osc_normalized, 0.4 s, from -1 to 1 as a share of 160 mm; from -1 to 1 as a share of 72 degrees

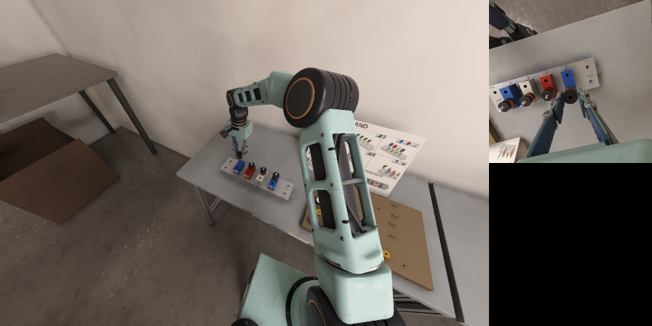R 480 404 120, 0 0 -100, 9 100 0, 30. Base. Head 24 50. Camera -10 166 694, 59 26 -77, 40 -92 0

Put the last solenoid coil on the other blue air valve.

[0.002, 0.000, -0.046, 0.000, 0.000, 0.000, 0.70, 0.000, 0.000, 0.000, 0.000, 0.000]
